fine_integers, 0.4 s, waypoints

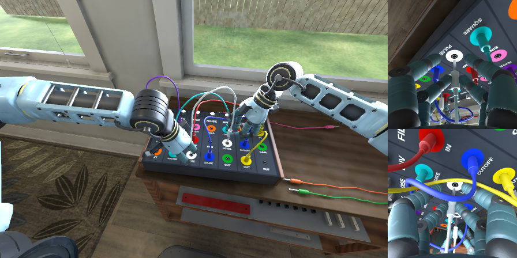R 508 -65 124, -7 35 -93, -88 -46 -11, 25, tips 19 -21 131, 19 20 131, -19 11 134, -19 -14 134. L 406 87 119, 27 -24 -93, 69 72 2, 32, tips 19 24 131, 19 -24 131, -19 -7 132, -19 17 131. Base. Camera 131 14 535, 66 12 -75, 18 -98 0
50801,-6544,12369,-24527,14460,3565,2488,1858,-2072,13102,1857,2036,13124,-1857,1120,13364,-1857,-1369,13421,40571,8687,11928,10456,25803,-1702,3166,1857,2410,13139,1857,-2376,13118,-1857,-737,13150,-1857,1713,13071,0,0,0

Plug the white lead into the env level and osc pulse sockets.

50673,-6467,11127,-24578,14457,3361,2485,1858,-2059,13099,1857,2036,13123,-1857,-152,12861,-1857,-350,13060,40790,8616,10691,10506,25828,-1600,3185,1857,2469,13113,1857,-2401,13124,-1857,630,12463,-1857,382,12598,-7,38,2
